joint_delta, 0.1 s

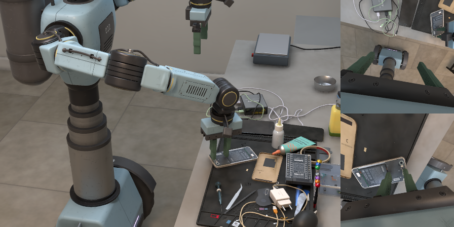R joints 101 34 -124 79 -72 65 96, 521 -246 31, -3 3 -100, -85 -53 1, 30. L joints 111 9 -86 82 -71 99 -104, 421 -18 285, 0 0 -100, 0 -100 0, 110. Torso joints 172. Camera 711 -1613 975, -21 84 -50, 97 23 -2

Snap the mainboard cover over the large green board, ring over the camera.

R503497495506489494511484
